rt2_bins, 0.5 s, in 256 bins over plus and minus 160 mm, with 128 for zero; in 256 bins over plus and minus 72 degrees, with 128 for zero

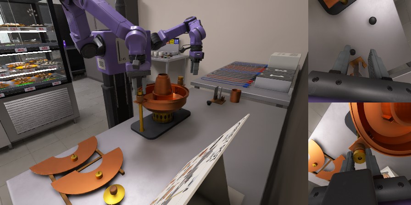R 475 -192 217, 0 1 -100, 46 89 1, 27. L 440 240 221, 0 0 -100, -81 58 0, 40. Base. Camera 1009 -562 455, -70 59 -41, 65 76 -2

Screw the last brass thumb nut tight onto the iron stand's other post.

0 128 128 128 128 128 34 208 128 128 128 128 128 128 146 128 128 128
